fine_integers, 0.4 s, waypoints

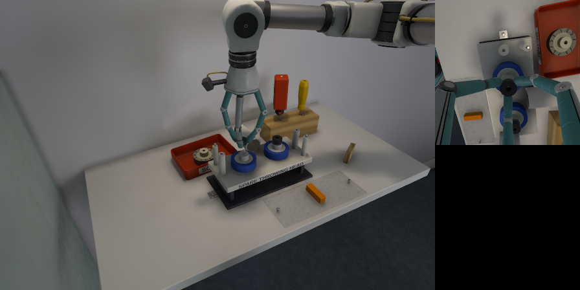R 434 -390 156, 1 0 -100, 14 -99 0, 22, tips 0 -16 199, 15 9 199, -15 10 199. Base. Camera 260 207 586, 31 -75 -58, -94 -35 -4
43384,-39006,15588,31304,2206,76,2192,0,-1629,19901,1529,881,19933,-1519,992,19922,0,0,0

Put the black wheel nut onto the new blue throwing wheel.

42986,-39507,14243,31372,2427,41,709,0,-775,19667,301,140,19515,-374,402,19522,-10,13,-3
